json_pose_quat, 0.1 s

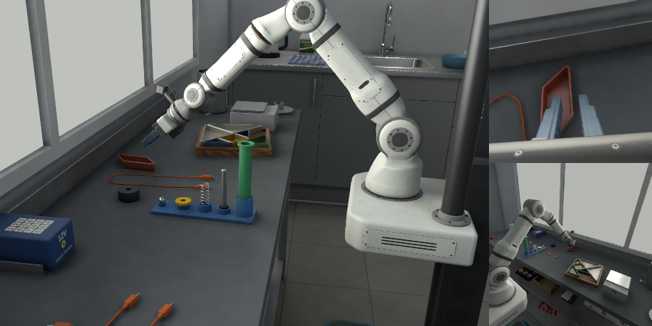R 776 10 78, 75 -1 -67, -2 -100 0, 21. Base. Camera 151 1356 546, 22 -91 -34, -97 -24 2
{"arm": {"position": [0.776, 0.010, 0.078], "rotation": [0.004, 0.913, -0.007, 0.408], "gripper": 0.021}, "base": [0.000, 0.000, 0.000]}

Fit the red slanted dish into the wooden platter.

{"arm": {"position": [0.781, 0.010, 0.072], "rotation": [0.003, 0.913, -0.006, 0.408]}}
